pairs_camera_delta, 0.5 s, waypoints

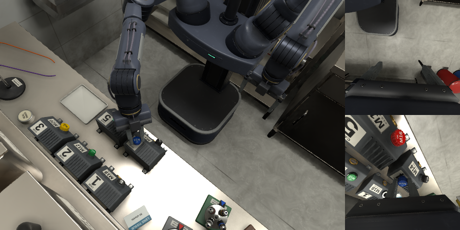R -120 80 798, 4 76 65, 94 -25 24, 27. L 293 -57 837, -8 49 87, 76 59 -26, 110. Camera 840, 8 -49 -87

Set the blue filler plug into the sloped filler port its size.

R: position x=-1 y=+1 z=+1 rotation rx=+0.1 ry=+0.0 rz=+0.0 grip=+24 | L: position x=+0 y=+0 z=+0 rotation rx=-0.1 ry=+0.0 rz=+0.0
